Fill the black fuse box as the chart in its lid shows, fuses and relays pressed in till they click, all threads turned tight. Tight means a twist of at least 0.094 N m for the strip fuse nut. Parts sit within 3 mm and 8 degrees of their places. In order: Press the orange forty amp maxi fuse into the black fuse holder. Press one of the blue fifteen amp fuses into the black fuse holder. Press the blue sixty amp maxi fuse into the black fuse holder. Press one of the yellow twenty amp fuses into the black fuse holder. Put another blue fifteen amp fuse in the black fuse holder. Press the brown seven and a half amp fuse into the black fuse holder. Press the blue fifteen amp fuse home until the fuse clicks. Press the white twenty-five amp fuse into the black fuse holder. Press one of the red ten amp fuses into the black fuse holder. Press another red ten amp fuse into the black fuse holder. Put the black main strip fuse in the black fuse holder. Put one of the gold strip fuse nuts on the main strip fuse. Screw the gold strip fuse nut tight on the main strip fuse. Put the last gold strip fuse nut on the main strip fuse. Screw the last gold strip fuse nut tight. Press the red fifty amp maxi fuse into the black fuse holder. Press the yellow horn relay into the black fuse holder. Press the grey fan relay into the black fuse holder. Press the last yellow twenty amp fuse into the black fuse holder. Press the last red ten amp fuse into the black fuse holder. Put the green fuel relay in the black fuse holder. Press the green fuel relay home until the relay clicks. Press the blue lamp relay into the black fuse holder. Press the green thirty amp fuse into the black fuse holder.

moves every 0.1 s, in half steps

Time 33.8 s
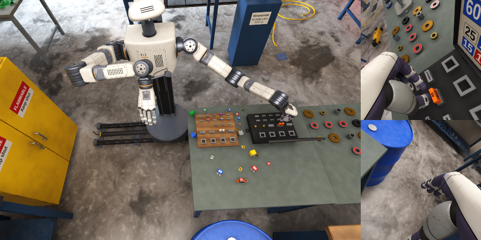C559 R465698385500600500503500400096t515488623i521606624m504606625r487607622l472604602e382663420 L648755400500600500400500498000t515464624i516442626m506456575r490460566l479461560e583734467

hold
L481506513498510506500t501502500i500498500
L460510529493522512500
L438516550487536518500t500502500
L421520564485544524500
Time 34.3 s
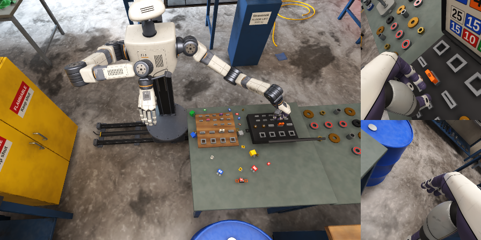C559 R465699385500600500503500400096t515488623i521606624m504606625r487607622l472604602e382663420 L638757407490599495402491517002t515466624i516441626m506456575r490460566l479461560e583741478

L410522574480550527500
L406524575475554526500
L405526577474554525500
L404526578471554525500
L405526577468552523500
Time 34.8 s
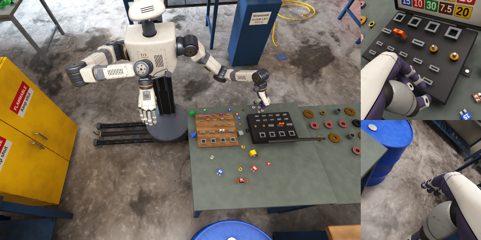C559 R466699385500600500503500400096t515488623i521606624m504606625r487607622l472604602e382663420 L611763426464592483425482564002t515466624i516441626m506456575r490460566l479461560e570760501

L403526576464550522500
L406526573462548521500
L408528569461544519500e419536566
L430530553470532514500e437520560
L456530534480520509500e454512537
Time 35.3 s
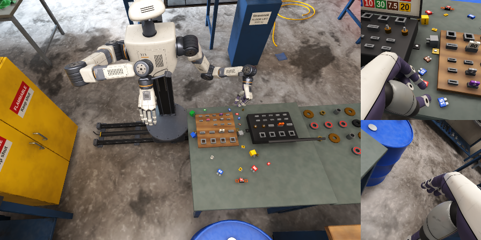C559 R465698385500600500503500400096t515488623i521606624m504606625r487607622l472604602e382663420 L589770443444578473455499589002t515466624i516441626m506456575r490460566l479461560e548772517

L480522515489510507500
hold
hold
hold
L488508493
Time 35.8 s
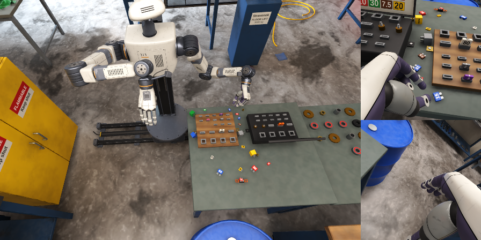C559 R466699385500600500503500400096t515488623i521606624m504606625r487607622l472604602e382663420 L587772444442576472457500590002t515466624i516441626m506456575r490460566l479461560e545773518

L476516488501502498500
L467524483
L467528483
L479528491
L493524496
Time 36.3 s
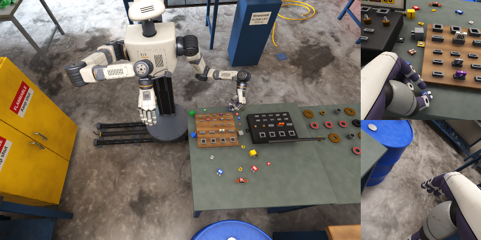C559 R465699385500600500503500400096t515488623i521606624m504606625r487607622l472604602e382663420 L580778440442577473458500591002t515466624i516441626m506456575r490460566l479461560e539775518

L500516500
hold
hold
Lt499496500i500505500
hold
Lt500496500i501506500
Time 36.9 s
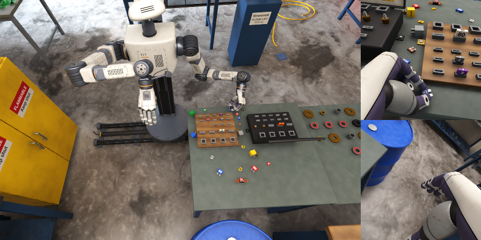C559 R465699385500600500503500400096t515488623i521606624m504606625r487607622l472604602e382663420 L580780440442577473458500591000t515464624i516444626m506456575r490460566l479461560e538775518

Lt500495500i501506499
Li500501499
Lt499495500
Lt500496498i501507498m500500499l500500499
Lt500491496i502513496m500500497r500500497l500500497
